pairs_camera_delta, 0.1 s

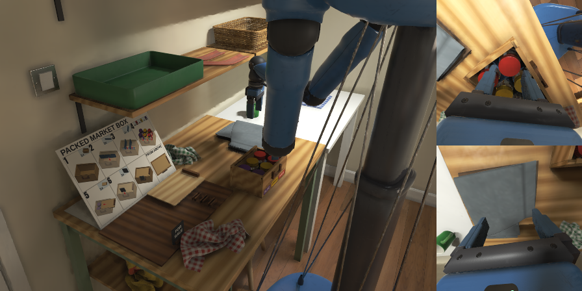R 169 -157 1607, -1 88 48, -46 43 -78, 94. L 222 31 1409, 0 88 48, 17 48 -86, 54. Base. Camera 815, 0 -88 -48

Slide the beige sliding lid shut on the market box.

R: position x=+0 y=+0 z=+0 | L: position x=+0 y=-10 z=-6 rotation rx=-0.1 ry=+0.0 rz=+0.0 | base forward=+0 left=+0 turn_left=+0.0
